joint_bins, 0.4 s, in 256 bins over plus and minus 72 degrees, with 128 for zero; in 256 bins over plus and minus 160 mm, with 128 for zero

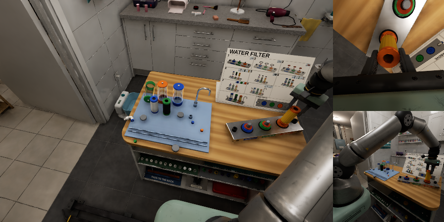R joints 36 49 16 67 -13 65 19, 613 -304 134, 0 1 -100, 64 77 0, 40. Torso joints 506. Base. Camera 8 167 713, 63 14 -77, 22 -98 0

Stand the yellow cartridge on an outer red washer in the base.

128 128 128 129 128 127 128 122 128 128 128 128
